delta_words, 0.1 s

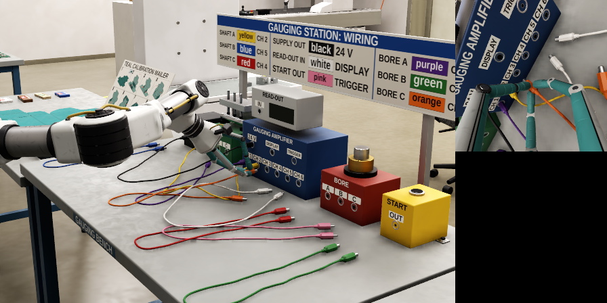R 49 545 1672, 65 66 37, -57 75 -33, 8, tips 0 -7 198, 9 5 199, -12 6 199. Base. Camera 1447, 0 28 96, 100 1 0

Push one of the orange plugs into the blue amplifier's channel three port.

R right 5 up 1 away 2 ccw 1 close 3t500504498i478496491m521495492 B500500500
